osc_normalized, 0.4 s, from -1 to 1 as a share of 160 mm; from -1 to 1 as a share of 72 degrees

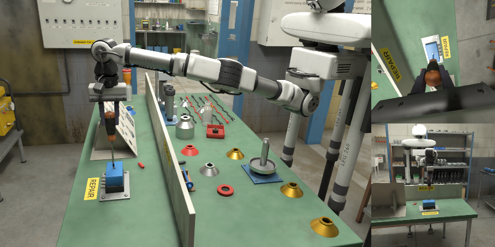R 916 -59 253, 0 0 -100, 100 -10 0, 31. Base. Camera 952 825 608, -29 -88 -38, -95 30 3

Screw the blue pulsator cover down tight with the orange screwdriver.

[-0.001, 0.000, -0.048, -0.002, -0.003, 0.038, 0.61, 0.000, 0.000, 0.000]
